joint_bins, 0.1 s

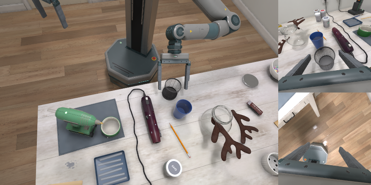R joints 94 34 -82 112 -83 98 -102, 544 -131 219, 0 0 -100, 0 -100 0, 128. L joints -14 63 2 138 16 -86 71, 492 531 82, 63 41 -66, 54 -84 0, 122. Torso joints 643. Camera 936 560 772, -42 -20 -88, -51 86 5

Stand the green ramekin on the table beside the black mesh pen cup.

128 128 128 128 128 128 128 255 127 129 130 131 129 125 129 244 128
